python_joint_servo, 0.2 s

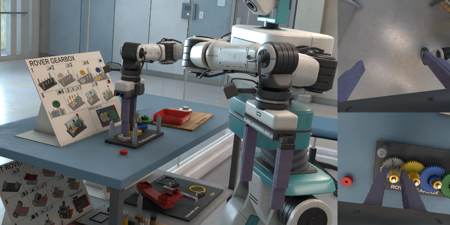R joints 74 51 -75 109 -99 95 -84, 437 -230 903, 0 0 -100, -63 -77 0, 28. L joints 94 -7 82 109 83 97 77, 314 517 994, 0 0 -100, 0 -100 0, 128. Torso joints 366. Base. Camera 756 1340 1351, -27 -93 -23, -96 26 8
right.servo_j([1.296, 0.884, -1.317, 1.897, -1.722, 1.662, -1.470])
right.gripper.move(0.028)
left.servo_j([1.646, -0.127, 1.433, 1.905, 1.451, 1.685, 1.352])
left.gripper.move(0.128)
torso.move(0.366)
base.move(0.000, 0.000, 0.000)

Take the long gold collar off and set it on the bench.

right.servo_j([1.295, 0.885, -1.317, 1.898, -1.723, 1.661, -1.470])
right.gripper.move(0.000)
